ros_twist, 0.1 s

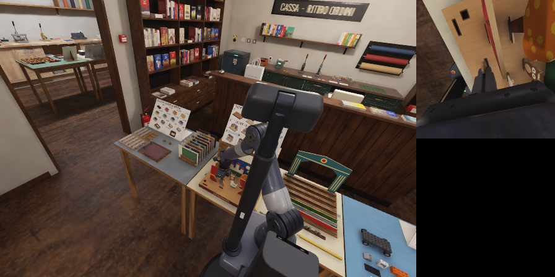R 308 374 73, 0 0 -100, 100 -3 0, 4. Base. Camera -453 137 972, 73 36 -58, 49 -87 9

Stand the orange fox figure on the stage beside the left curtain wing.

twist: {linear: {x: 0.000, y: 0.001, z: -0.006}, angular: {x: 0.00, y: 0.00, z: 0.00}}
gripper: {position: 0.000}
cmd_vel: {linear: {x: 0.000, y: 0.000}, angular: {z: 0.00}}
